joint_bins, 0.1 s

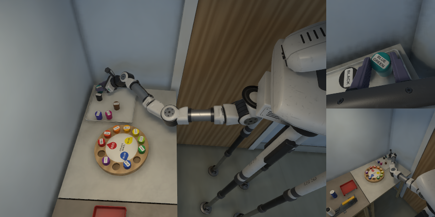R joints -21 73 80 55 -24 -52 121, 1078 -47 48, 82 14 -56, 16 -99 -2, 35. Torso joints 629. Base. Camera 483 683 1029, 14 -59 -80, -94 -33 8

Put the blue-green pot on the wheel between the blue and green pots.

127 130 127 131 126 125 130 59 128 128 128 128
